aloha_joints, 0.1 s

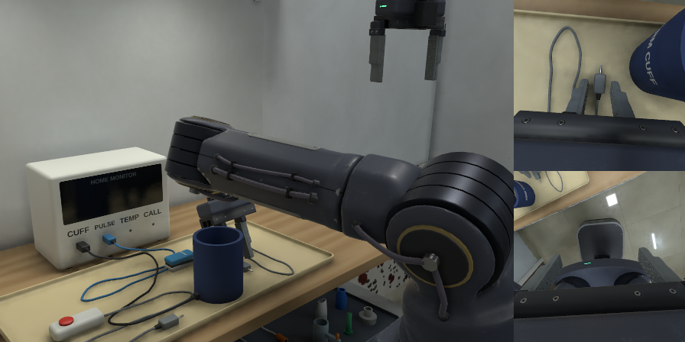R joints -45 21 -2 79 -14 93 43, 377 -14 397, 0 0 -100, 0 -100 0, 110. L joints 24 78 54 50 -60 98 -142, 556 210 32, -41 -13 -90, -30 96 0, 31. Torso joints 527. Base. Camera -247 575 447, 86 -43 -26, -44 -90 1
[0.421, 1.361, 0.938, 0.879, -1.040, 1.717, -2.471, 0.28, -0.777, 0.374, -0.037, 1.378, -0.243, 1.629, 0.756, 1.00, 0.527, 0.000, 0.000, 0.000]

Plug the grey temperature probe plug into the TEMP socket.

[0.425, 1.374, 0.928, 0.879, -1.044, 1.698, -2.475, 0.28, -0.777, 0.374, -0.037, 1.378, -0.243, 1.629, 0.756, 1.00, 0.527, 0.000, 0.000, 0.000]
